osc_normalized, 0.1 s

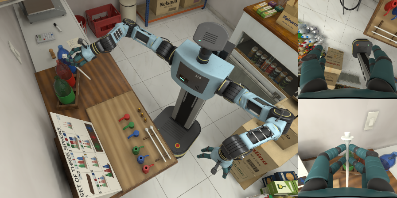R 544 -509 384, 75 -53 -39, -57 -82 0, 3, tips 19 -9 131, 19 10 131, -19 9 131, -19 -10 131. L 465 346 290, 0 0 -100, 0 -100 0, 112, tips 19 66 131, 19 -66 131, -19 -66 131, -19 66 131. Base. Camera 867 230 1165, -45 -31 -84, -64 76 7

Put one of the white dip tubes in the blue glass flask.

[-0.029, -0.138, 0.056, -0.034, -0.057, 0.079, 1.00, 0.000, 0.000, 0.000, 0.000, 0.000, 0.000, 0.000, 0.000, 0.000, 0.000, 0.000, 0.000, 0.000, -0.002, 0.001, 0.000, 0.000, 0.000, -1.00, 0.000, 0.000, 0.000, 0.000, 0.000, 0.000, 0.000, 0.000, 0.000, 0.000, 0.000, 0.000, 0.000, 0.000, 0.000]
